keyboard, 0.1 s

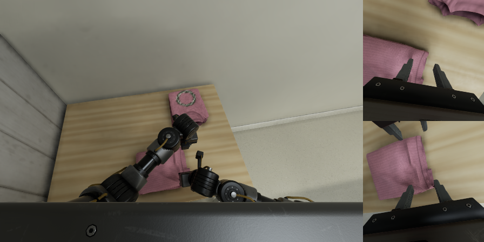R 28 744 193, -21 92 34, 97 16 18, 52. L 2 744 329, -6 99 8, 98 5 19, 52. Base. Head 0 58. Camera 827, 0 85 53, 100 0 0

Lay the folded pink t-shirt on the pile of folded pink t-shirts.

R> f3 w1 L> f4 j1
